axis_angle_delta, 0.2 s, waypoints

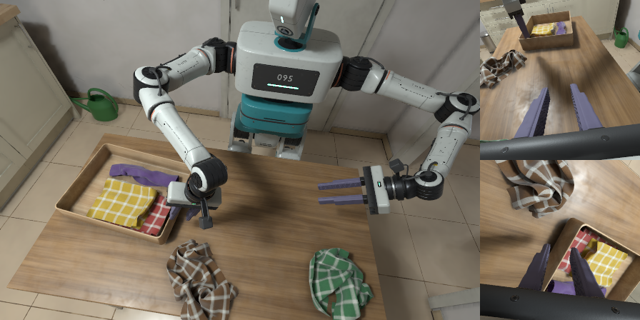R 557 -249 123, 1 -37 -93, 23 -90 36, 36. L 440 159 166, -3 -87 -50, -100 3 0, 38. Base. Camera 829 -77 800, -59 -3 -80, -14 99 6

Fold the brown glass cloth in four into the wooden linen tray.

right position: 2.3 5.4 -1.0; rotation: 0.79 0.19 0.58 15.6; gripper: 3.9
left position: -2.6 -3.4 0.0; rotation: -1.00 0.05 0.00 11.4; gripper: 4.2
base: 0.0 0.0 0.0
